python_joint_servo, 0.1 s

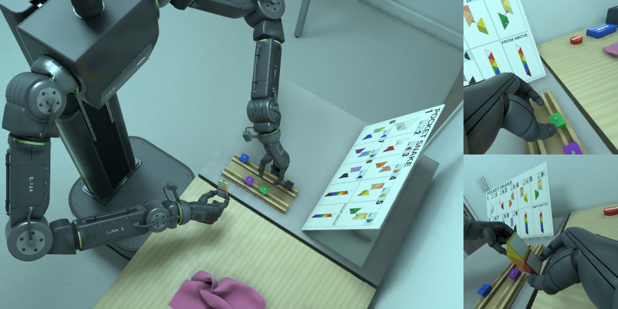R joints 28 50 -68 108 0 -6 115, 450 -46 89, -1 88 -47, 100 5 8, 10, tips 12 24 104, 13 54 105, 5 38 53, -9 36 47, -18 35 43. L joints 59 45 -90 103 29 -38 92, 526 82 70, 0 -47 -88, -100 0 0, 20, tips 12 -17 105, 13 -62 105, 5 -37 62, -8 -34 55, -18 -33 50. Torso joints 776. Base. Camera 700 -488 1292, -22 41 -88, 83 55 5
right.servo_j([0.487, 0.874, -1.183, 1.880, 0.008, -0.106, 2.007])
right.gripper.move(0.010)
right.move_thumb(0.012, 0.024, 0.104)
right.move_index(0.013, 0.054, 0.105)
right.move_middle(0.005, 0.038, 0.053)
right.move_ring(-0.009, 0.036, 0.047)
right.move_little(-0.018, 0.035, 0.043)
left.servo_j([1.027, 0.787, -1.569, 1.796, 0.498, -0.668, 1.600])
left.gripper.move(0.020)
left.move_thumb(0.012, -0.017, 0.105)
left.move_index(0.013, -0.062, 0.105)
left.move_middle(0.005, -0.037, 0.062)
left.move_ring(-0.008, -0.034, 0.055)
left.move_little(-0.018, -0.033, 0.050)
torso.move(0.776)
base.move(0.000, 0.000, 0.000)

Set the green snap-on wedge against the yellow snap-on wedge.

right.servo_j([0.485, 0.873, -1.182, 1.878, 0.007, -0.104, 2.007])
right.gripper.move(0.000)
right.move_thumb(0.014, 0.037, 0.100)
right.move_index(0.015, 0.040, 0.101)
right.move_ring(-0.009, 0.035, 0.047)
left.servo_j([1.019, 0.781, -1.567, 1.791, 0.480, -0.673, 1.609])
left.move_middle(0.006, -0.037, 0.062)
left.move_ring(-0.008, -0.033, 0.055)
